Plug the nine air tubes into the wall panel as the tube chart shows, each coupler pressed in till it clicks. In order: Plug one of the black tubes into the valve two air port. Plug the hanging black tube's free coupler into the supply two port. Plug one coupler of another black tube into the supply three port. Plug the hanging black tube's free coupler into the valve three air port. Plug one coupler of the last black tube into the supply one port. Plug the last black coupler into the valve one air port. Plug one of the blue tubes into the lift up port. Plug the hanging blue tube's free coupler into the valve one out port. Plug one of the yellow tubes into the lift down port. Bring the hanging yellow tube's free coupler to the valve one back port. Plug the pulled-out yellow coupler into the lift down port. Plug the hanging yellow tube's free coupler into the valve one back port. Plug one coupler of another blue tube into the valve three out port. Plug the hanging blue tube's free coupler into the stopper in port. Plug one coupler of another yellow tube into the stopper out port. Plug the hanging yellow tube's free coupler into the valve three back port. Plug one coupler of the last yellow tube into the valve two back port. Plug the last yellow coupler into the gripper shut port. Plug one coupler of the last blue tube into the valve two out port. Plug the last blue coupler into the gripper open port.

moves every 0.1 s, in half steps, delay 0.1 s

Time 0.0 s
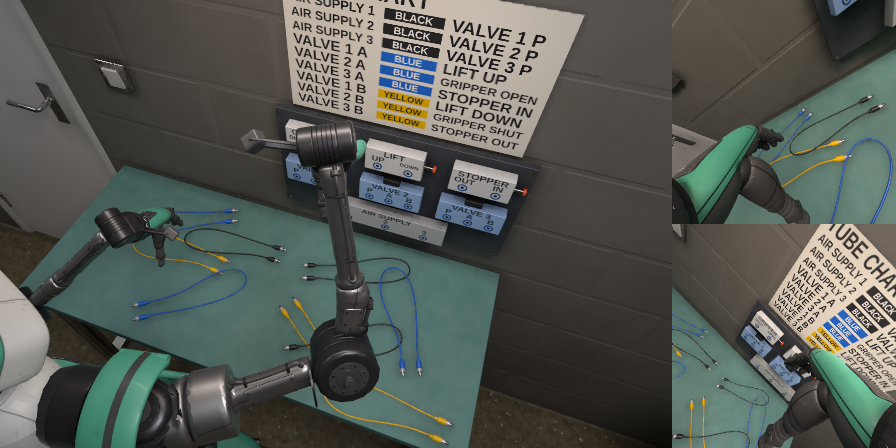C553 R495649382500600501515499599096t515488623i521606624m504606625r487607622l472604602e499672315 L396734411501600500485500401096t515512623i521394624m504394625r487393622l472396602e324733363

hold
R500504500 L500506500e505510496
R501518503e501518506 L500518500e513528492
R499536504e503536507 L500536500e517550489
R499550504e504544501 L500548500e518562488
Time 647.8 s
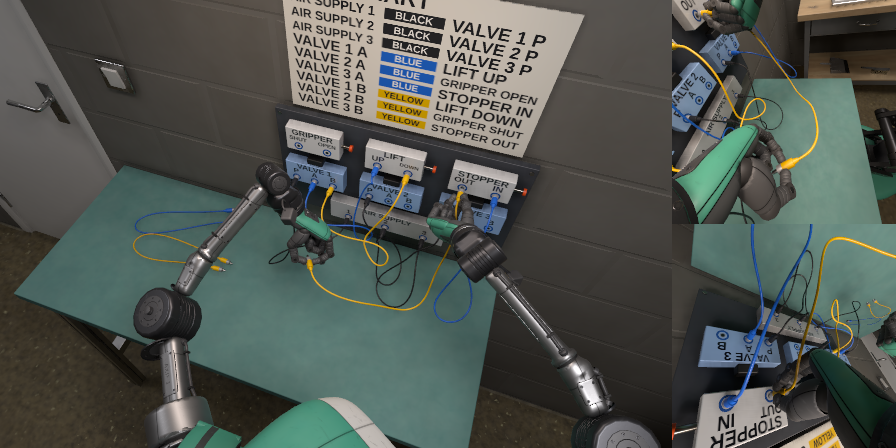C553 R562690407531497595445581520002t516538625i524553625m506557627r490543556l478542551e597687286 L481720385479589460405471485002t518466606i518442608m506455563r490458557l478458551e417705348

Rt501514495e498498499
R504500505t501516494i498493497m499488494
Rt501517494
Rt501518493i497492497m499487494
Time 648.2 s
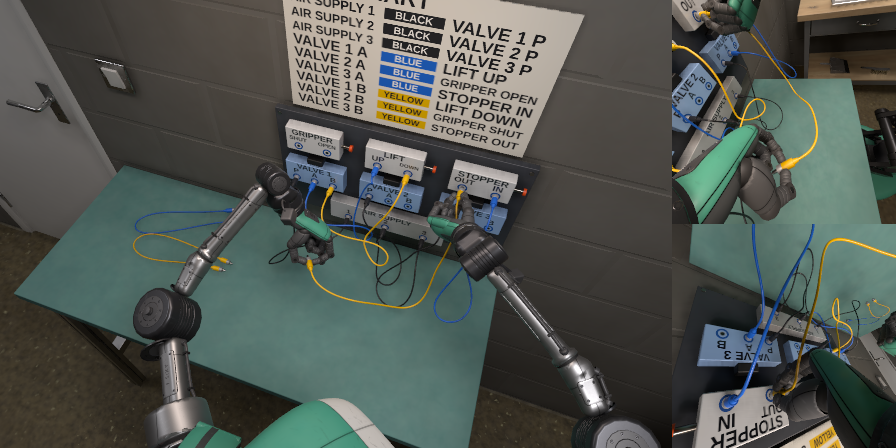C553 R562690408530497595444581520001t516538624i524552625m506557627r490543556l478542551e597687286 L481720385479589460405471485002t518466606i518442608m506455563r490458557l478458551e417705347

hold
hold
R502500501t501515494i498494497m500489494l500500501
R501500498500502500500t500506497i499500499m501495496r500499502l500500503
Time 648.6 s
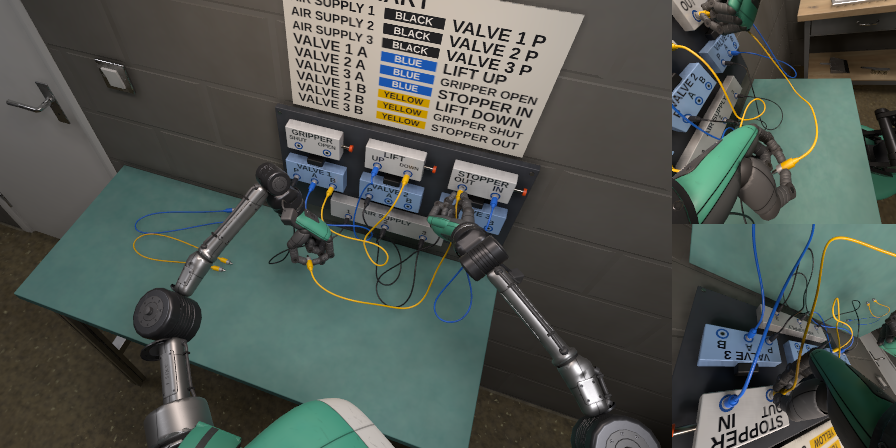C553 R562690408530497595444581520001t516539624i524553625m505557627r490543556l478542551e597687286 L481720385479589460405471485002t518466606i518442608m506455563r490458557l478458551e417705348

R501498496498504499500t499496500i500508501m501503498r500499505l501498507
R497498493497506501500t499493500i500509500m502505498r500498506l501498505
R494496491496506502500t499492501i500508500m501504499r500499504
R494496491496506502500i500505500m501503500l500500502
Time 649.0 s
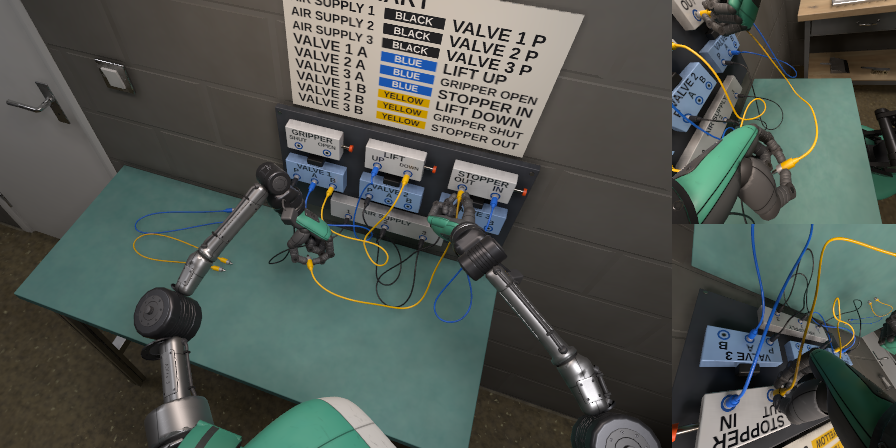C553 R563690407532498595445581521009t515535624i524559626m506560625r490542561l479540556e597686286 L481720385479589460405471485002t518466606i518442608m506455563r490458557l478458551e417705348

R497498493497504501500t500498500r500500502
R499500497i500499500l500500502
Rt500501500r500500502
Rr500500502
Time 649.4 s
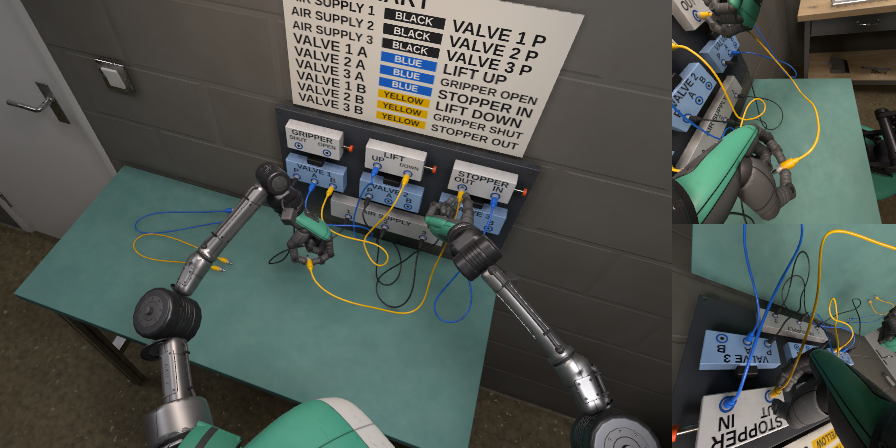C553 R562690406535500594445581521018t515531624i524564626m507563625r490541564l478540558e596685287 L481720385479589460405471485002t518466606i518442608m506455563r490458557l478458551e417705348

hold
Rr500499501
Rt500504500i500497500m500497500r500499501
Rt500506500i500495500m500495500
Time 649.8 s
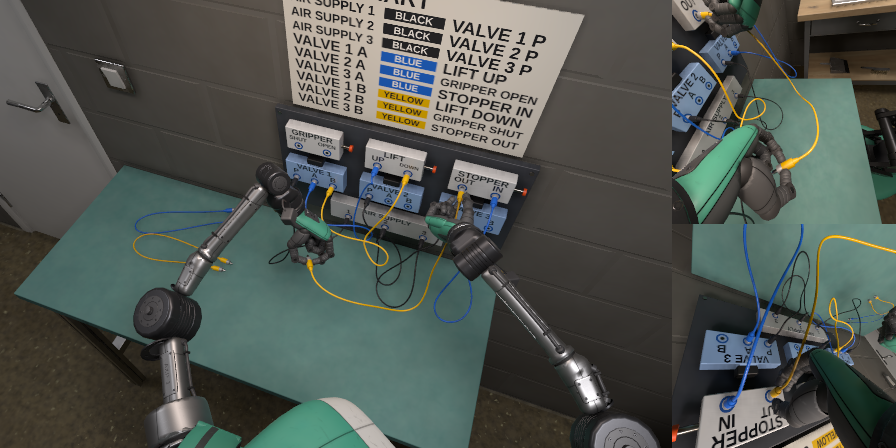C553 R562690406535500594445581521016t515531625i524562625m507563625r490541565l478540559e596685287 L481720385479589460405471485002t518466606i518442608m506455563r490458557l478458551e417705348

Ri500495500
R500498500t500505500i499500500m500495500
Rt500505500i500502500m500495500
Rt500504500m500495500
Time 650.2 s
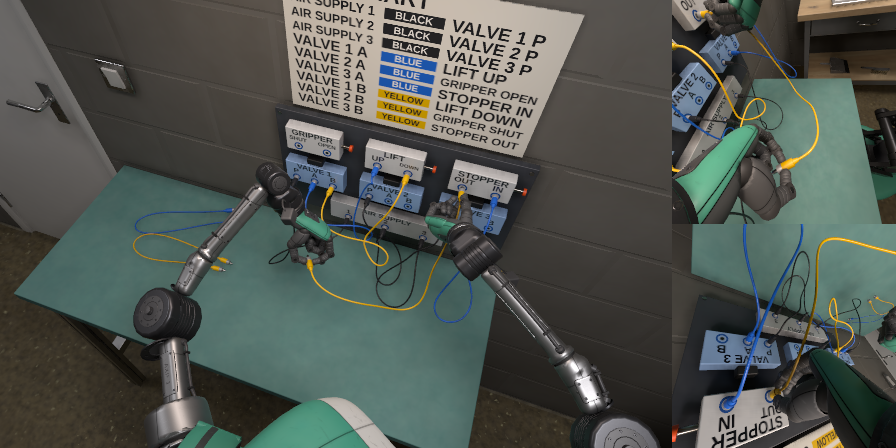C553 R562690406535500594445581521006t515537625i524559626m507557625r490540566l478540559e596685287 L481720385479589460405471485002t518466606i518442608m506455563r490458557l478458551e417705348

Rt500500499m500495500
Rm499494500
R501500503m499494500
R502500504t500503499i499498499m500499499
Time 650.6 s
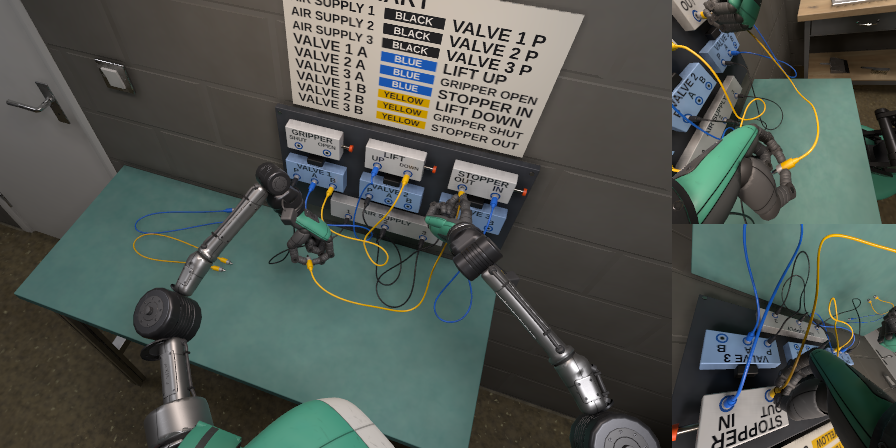C553 R562690406535500594445581521002t515539624i524561626m507551626r490540566l478540559e596685287 L481720385479589460405471485002t518466606i518442608m506455563r490458557l478458551e417705348

R502500504t501508498i499496499m500499498r500500498l501500499
R502500504t501509498i499496499r500500497l501500497
Rr500500497
Rr500500497l500500498
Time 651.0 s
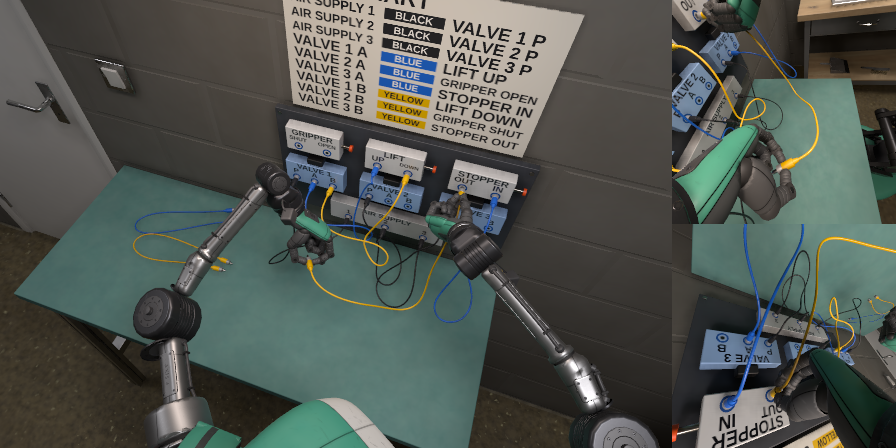C553 R562690406535500594445581521000t515540624i524561626m506550625r490540564l479540558e596685287 L481720385479589460405471485002t518466606i518442608m506455563r490458557l478458551e417705348

Rr500500497l500500498
Rr500501498l500501498
hold
R501498506
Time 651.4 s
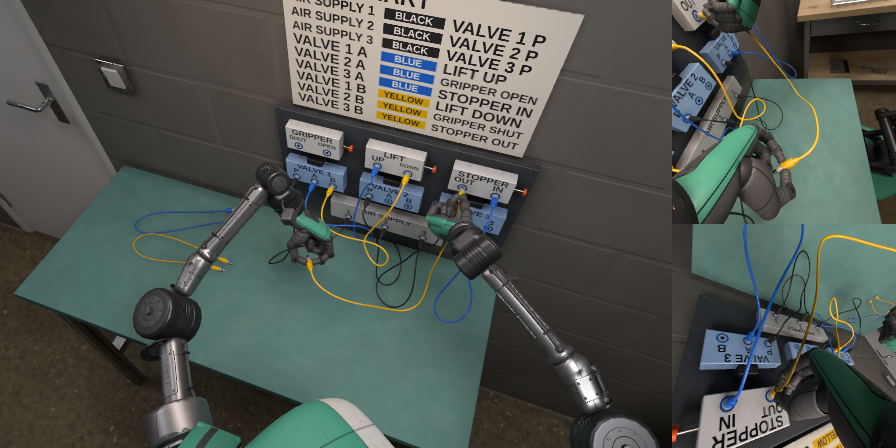C553 R562690406535500594445581521000t515541624i524561626m506550625r490540561l479540555e596685287 L481720385479589460405471485002t518466606i518442608m506455563r490458557l478458551e417705348

R500496507
R500494507
R504496512
R506498516
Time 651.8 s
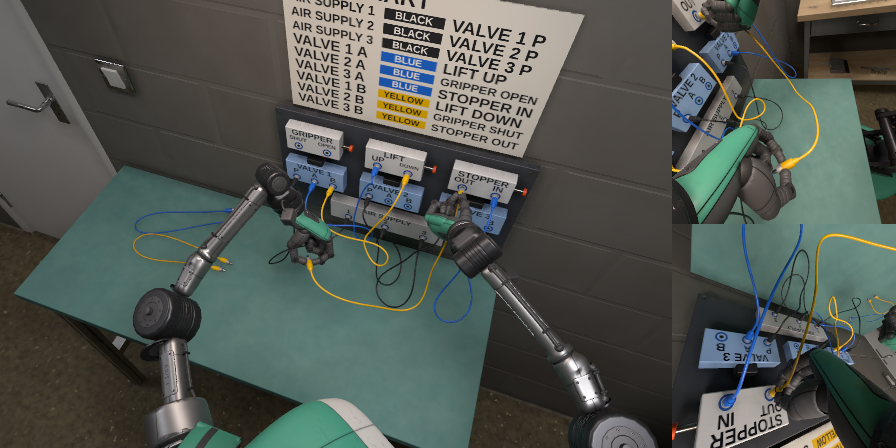C553 R562689407535500594445581521000t515541624i524561626m506550625r490541561l479541554e595685287 L481720385479589460405471485002t518466606i518442608m506455563r490458557l478458551e417705348

R508500517
R506502516t501508497i499493498m500497498r499501499
R503500509t501509497r499501498l500500499
Rt502511497i499492498l500500498
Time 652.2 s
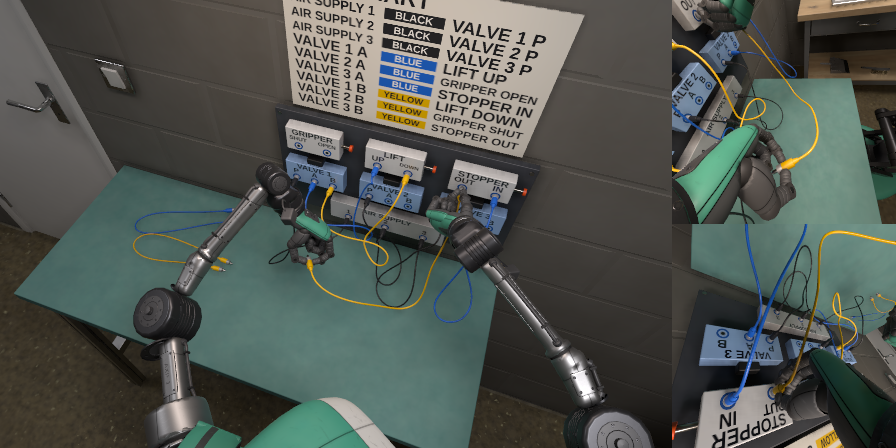C553 R563690409535500594445581521000t514541624i524561626m506550624r490541560l479541554e594685289 L481720385479589460405471485002t518466606i518442608m506455563r490458557l478458551e417705348

Rt502511496m499496498r500501498
hold
R501500503t502512496i498491497m499495498r500501498l500501498
hold
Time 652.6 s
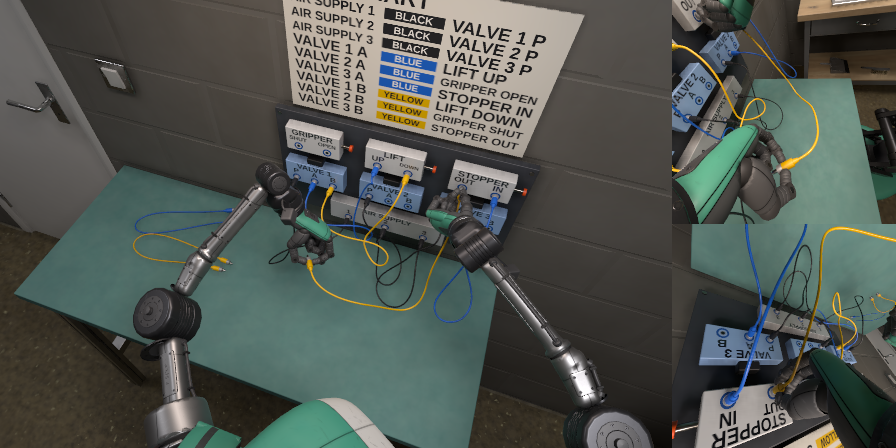C553 R563689409535500594445581521000t515542624i525562626m506549624r490542558l478541552e594685289 L481720385479589460405471485002t518466606i518442608m506455563r490458557l478458551e417705348

Rt502510496m500497498l500501500
R500498500t501502499i499496499m501504500r500498503l501499503
R499498497t501492500i499500499m501511501r500500505l501497505
Rt501489501i499501500m500512501r500499505l501497505
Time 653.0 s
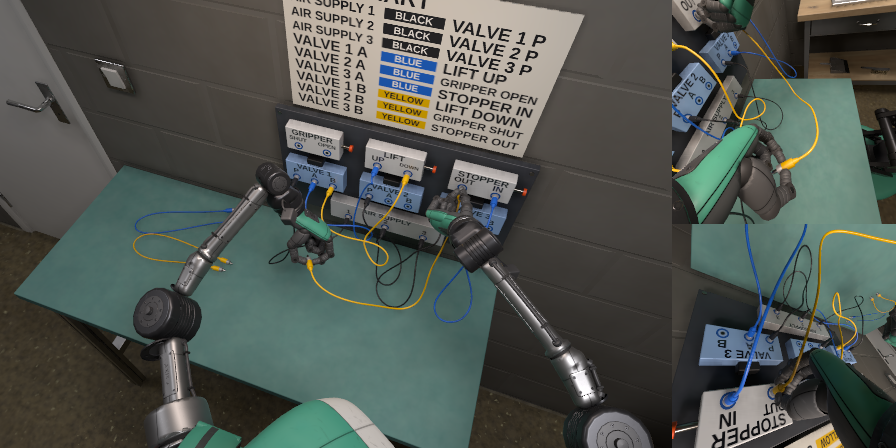C553 R563690409535500594445581521001t514541624i525562626m506551624r490541559l478541553e594685289 L481720385479589460405471485002t518466606i518442608m506455563r490458557l478458551e417705348

R498498492t501489501m500510501l500499505
R494498484t500494500i499500499r500500502
R493498481t500499500r500500502
R495498485r500500502
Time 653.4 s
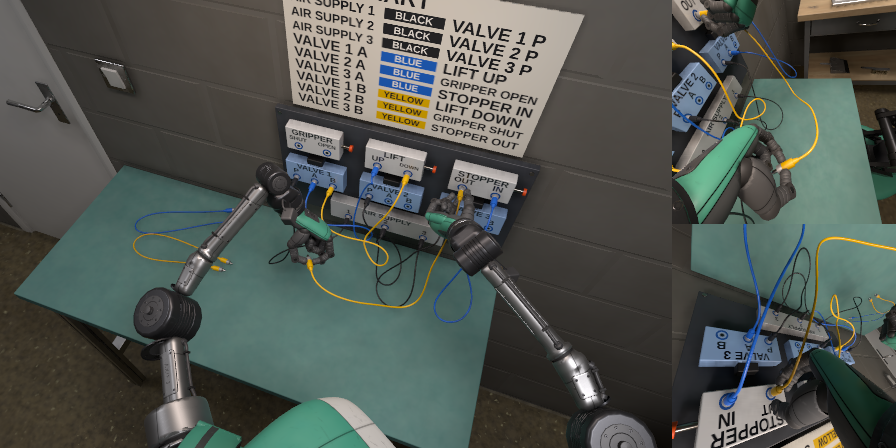C553 R562689407535500594445581521019t515530624i523563625m506563625r490541563l478539559e595685288 L481720385479589460405471485002t518466606i518442608m506455563r490458557l478458551e417705348

R497500491l501500501
Ri501500501r500499501
R499500497r500499501
Rr500499501
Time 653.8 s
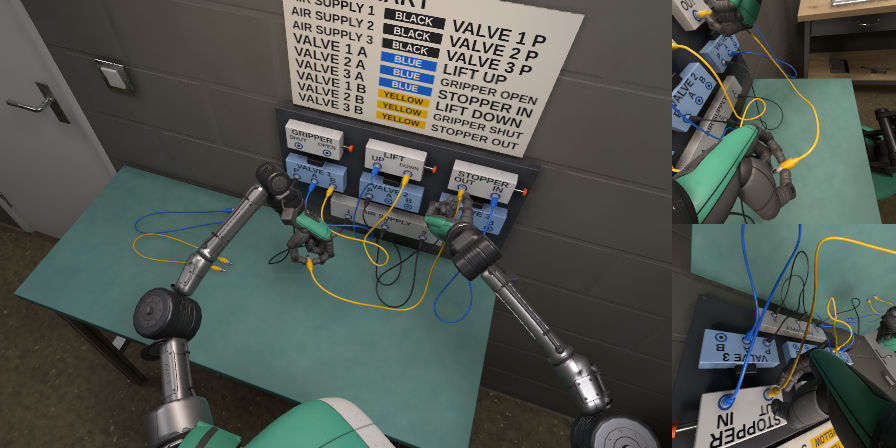C553 R561689406535500594445581521018t515530625i524563625m506563626r490541565l479539560e596685287 L481720385479589460405471485002t518466606i518442608m506455563r490458557l478458551e417705348

hold
hold
Rt500502500i500498500m500498500
Rt500506500i500494500m500495500
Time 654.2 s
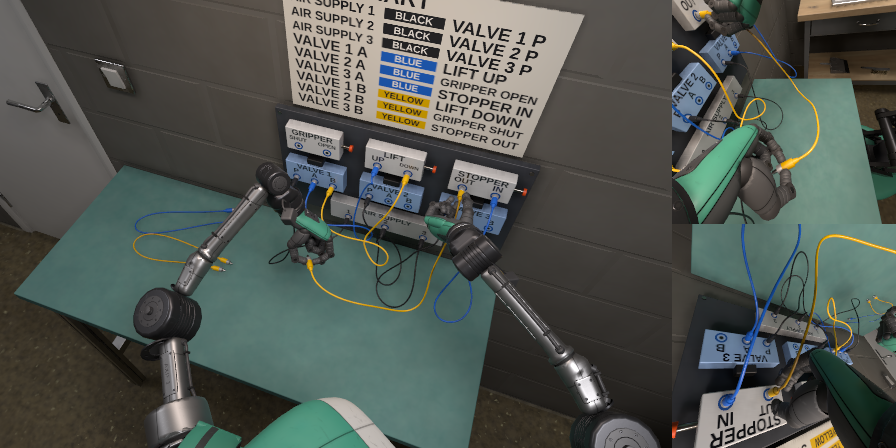C553 R561689405535500594445581521018t515530625i524563626m506563626r490540566l479539560e596685287 L481720385479589460405471485002t518466606i518442608m506455563r490458557l478458551e417705348

Ri500494500m500495500
Rt500505500i500493500m500494500
R500498500t500505500i499499500m500494500
Rt499505500m500494500
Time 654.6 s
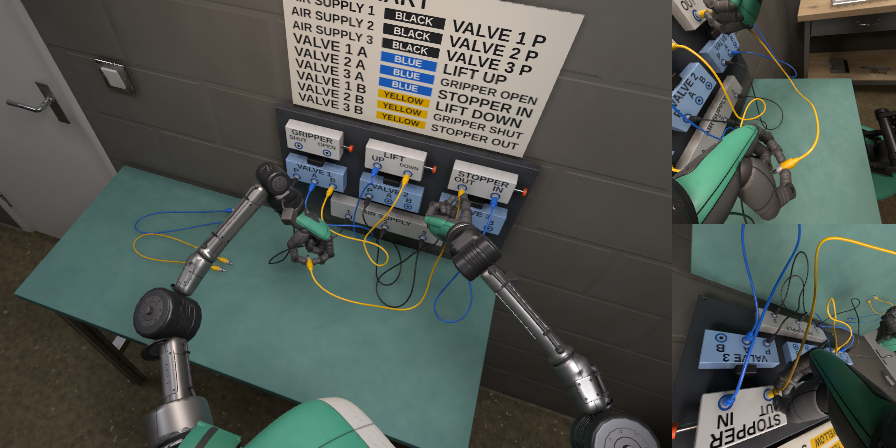C553 R561690406535500594445581521005t516537625i524557626m506557626r490540566l479539560e596685287 L481720385479589460405471485002t518466606i518442608m506455563r490458557l478458551e417705348

Rt499505500m500494500
Rt500506499i500500499m500494499
Rm500494499
R501500503t501506498i500495499m500498498l500500499
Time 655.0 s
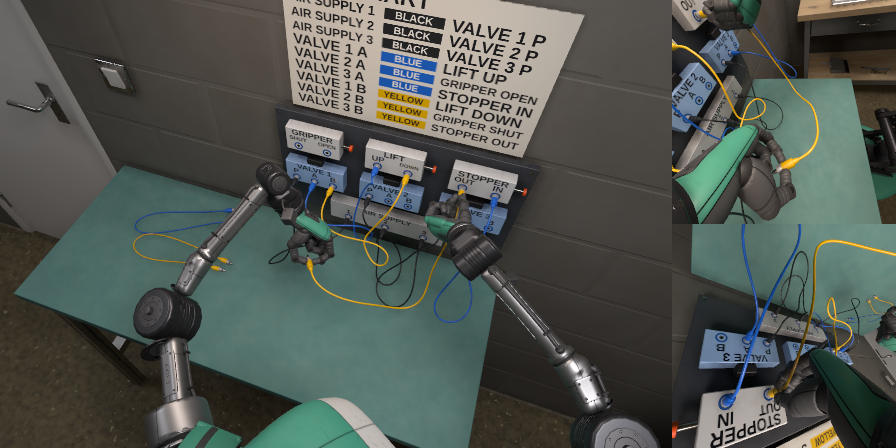C553 R561689406535500594445581521000t515541625i524558626m507550626r490540566l479539560e596685287 L481720385479589460405471485002t518466606i518442608m506455563r490458557l478458551e417705348

R501500506t501510496i499492498m499496497r500501498l500500498 Lt500497499i501504498
Rt501514494i498491497m499494496r500500497l501500497
Rt501514495i498492497m499494497r500500497
Rr500500497l501501497
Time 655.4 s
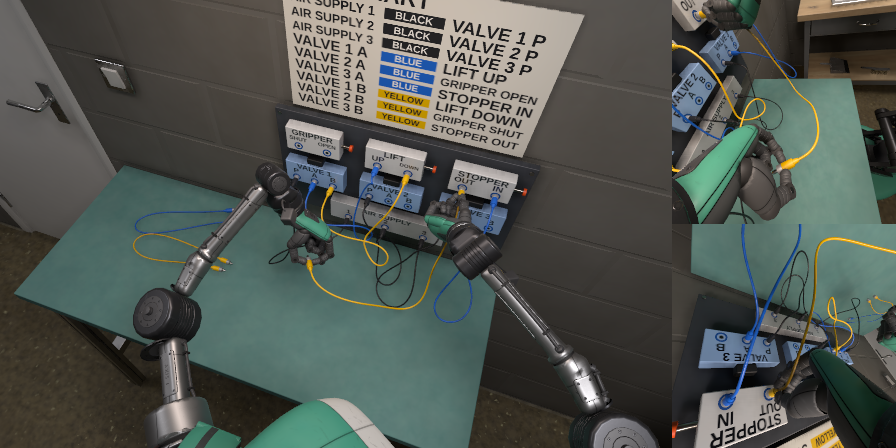C553 R561689406535500594445581521000t515542624i524557626m506549625r490540563l479539557e596685287 L481720385479589460405471485002t518466606i519443608m506455563r490458557l478458551e417705348

Rr500500497
Rr500500497l500500498
R502498504r500500497l500500498
R504498505
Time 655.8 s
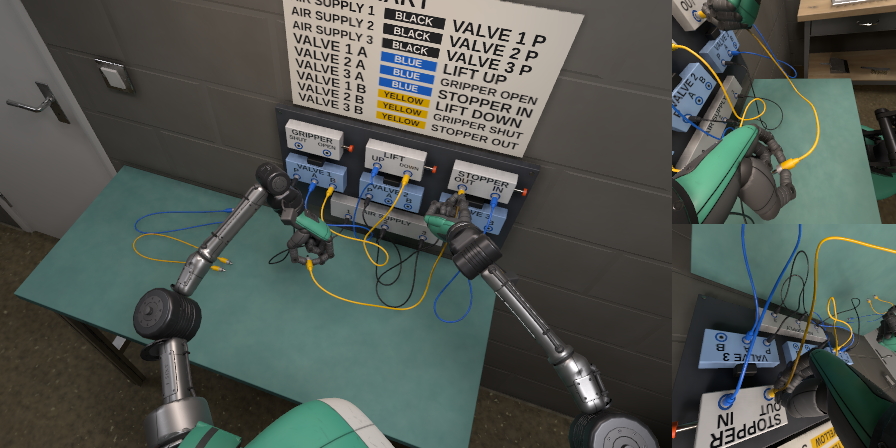C553 R561689406535500594445581521000t515542624i524557626m506549625r490540560l479540555e596685287 L481720385479589460405471485002t518466606i519443608m506455563r490458557l478458551e417705348

R505498508r500501497l500501498
R506498513
R506500516
R509500520r499501499l500501499
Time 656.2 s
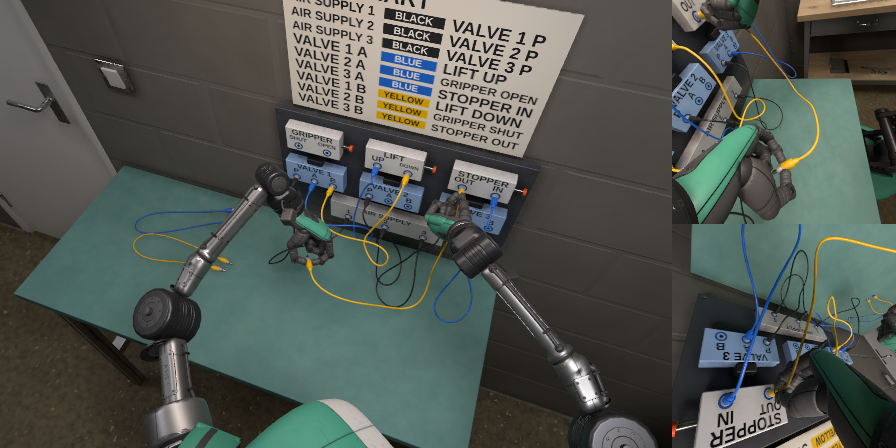C553 R561689406535500594444581520000t515543624i524556625m506549625r490541557l479541552e595685287 L481720385479589461405471485002t518466606i519443608m506455563r490458557l478458551e417705348

hold
R507500514
Rr500502499
hold
hold
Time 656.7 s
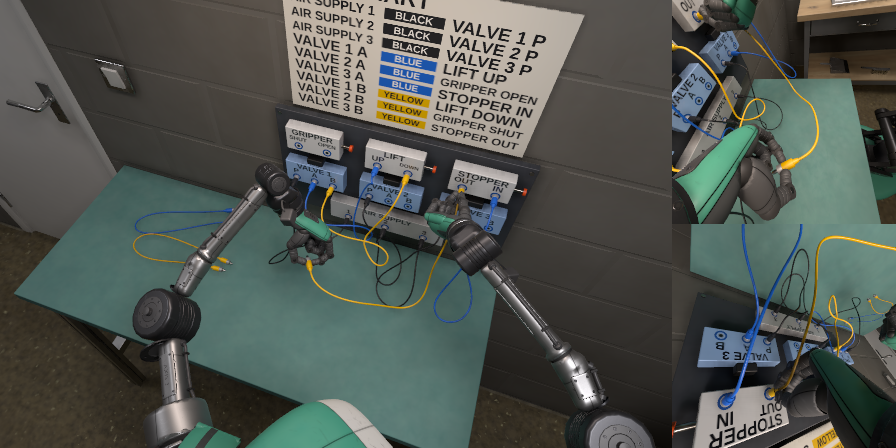C553 R561689407535501594445581520000t515543624i524556625m506550625r490542556l478541551e595686288 L481720385479589460405471485002t518466606i519443608m506455563r490458557l478458551e417705348

R507498507
R504498501
R504498498
R501498496
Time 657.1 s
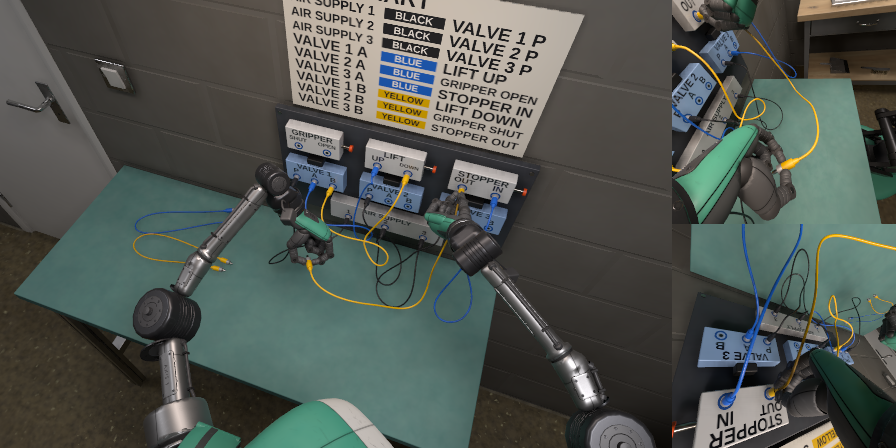C553 R562689407535500594445581520000t515543624i524556625m506550625r490543556l478541551e595686288 L481720385479589460405471485002t518466606i519443608m506455563r490458557l478458551e417705348

R501498496
Rt501509497i499494498m500496498
hold
hold
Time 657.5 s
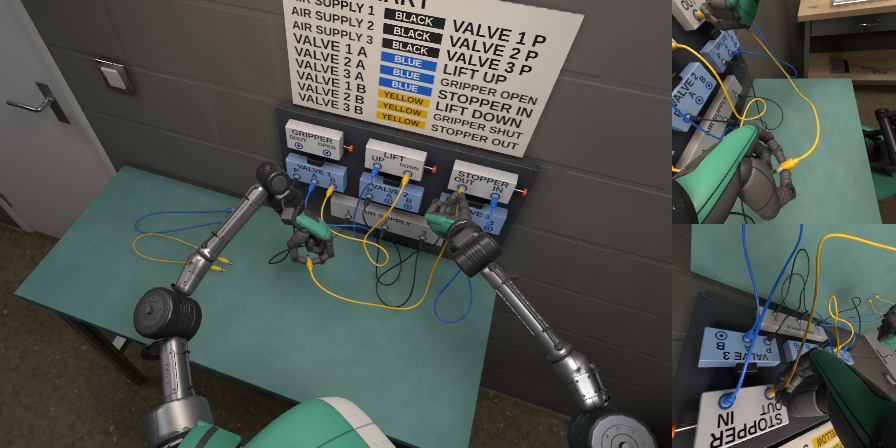C553 R562689407535500594445581521000t515543624i524557625m506550625r490543556l478541551e596686287 L481720385479589460405471485002t518466606i519443608m506455563r490458557l478458551e417705348

Rt501510496
Rt501507497i499495498m499497498
Rt500505498i499496499m499498499r500499501
Rr500499502l500500501
hold
Rl501499501
Rt501505499m500498499r500500501l501499501 L507498500
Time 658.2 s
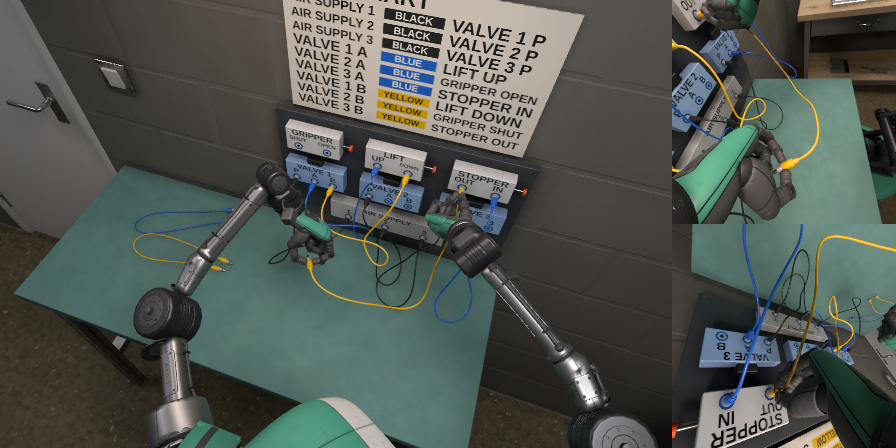C553 R562689407535500594445581521000t515543624i524558626m506550625r490542558l478541552e596686287 L481720385479589460405471485002t518466606i519443608m506455563r490458557l478458551e417705348

Rt501498500i499500499m501504500r500499502l501499502 L529498500
R499498497t500488501i500508500m501512501r500498504l501498503 L552498501
R501498496t500483500i500510500m500517501r500497504l500499505 L570498503
R498498489i500510500m500514500r500498504 L576496504502500501500e561480513
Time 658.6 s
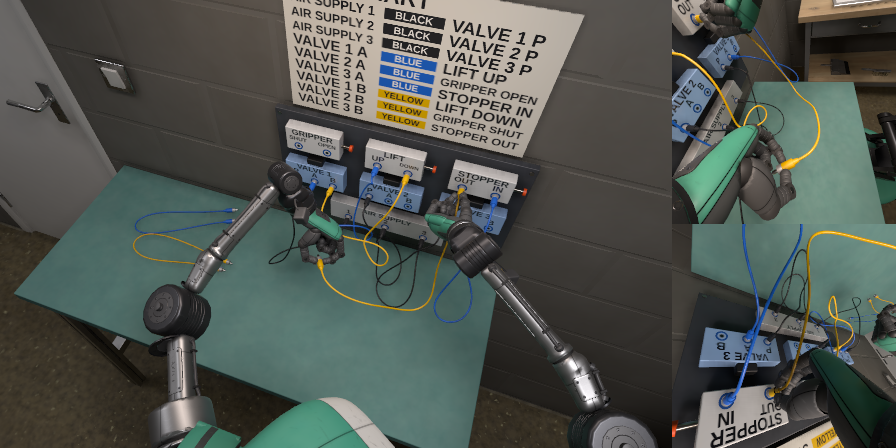C553 R562689407535500594445581521003t515540624i524560626m506555625r490541560l479540554e596686287 L487720385479589460405471486002t518466606i519443608m506455563r490458557l478458551e421704349

R492500476i500505499r500500502l500500503 L579496504t501496498
R484500459i500502500r500500502e516490475 L577496503t501495497i501505498r499499500
R479498441r500500502l500500501 L564498501t501494497r499499499
R472504434500498500500r500500502 L543498500i501506497
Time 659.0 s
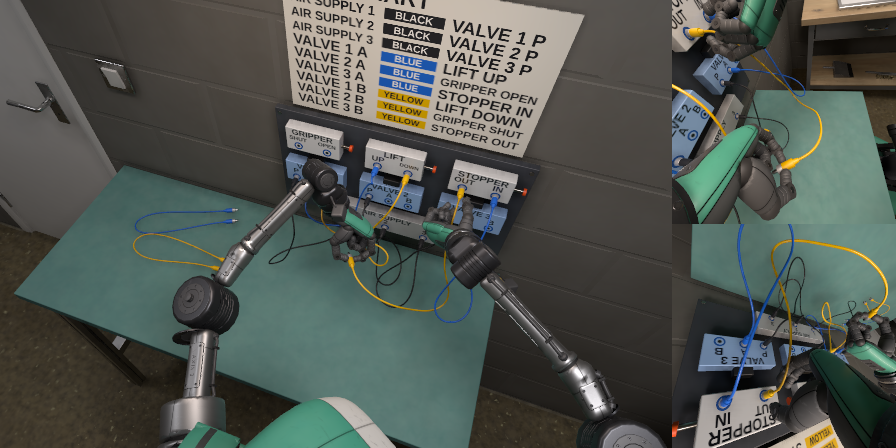C553 R559689400535500594445581521028t515526624i524569625m506569625r490539564l479539559e598685284 L506720386478589460406470486001t519466606i519443608m506455563r490457557l478458551e435701351

R454518439500490500500i500499500r500501501 L522498500
R437530447500482500500r500501501 Lt500497498i500504498m500499499l500500499
R427536450500478500500 Li500503498
R426536449500476500500 Lm500500501l501500500
